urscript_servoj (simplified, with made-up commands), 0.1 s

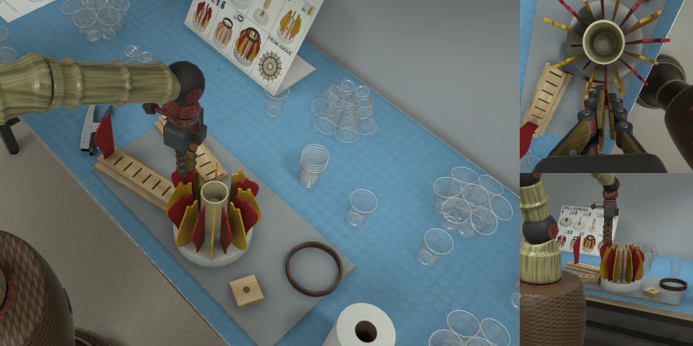R joints -10 -21 77 61 1 64 59, 540 96 1078, -2 1 -100, -76 -65 0, 3. Torso joints 276. Base. Camera 293 -598 2096, 32 49 -81, 90 -44 9
servoj([-0.1768, -0.3623, 1.3390, 1.0630, 0.0159, 1.1106, 1.0265])
rq_move(249)
set_torso([0.276])
set_base([0.000, 0.000, 0.0000])

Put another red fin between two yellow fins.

servoj([-0.1766, -0.3625, 1.3421, 1.0647, 0.0144, 1.1031, 1.0244])
rq_move(255)
set_base([0.000, 0.000, -0.0001])
